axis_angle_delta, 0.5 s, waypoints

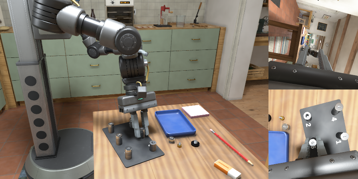R 374 -771 21, 8 -33 -94, -96 -26 1, 19. L 523 -183 109, 26 -97 0, -1 0 100, 30. Camera 248 -1312 396, 17 91 -38, 98 -19 0

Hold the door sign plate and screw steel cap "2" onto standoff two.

right position: 2.2 4.3 6.9; rotation: -0.87 -0.22 -0.45 0.1; gripper: 0.0
left position: 0.0 0.0 0.0
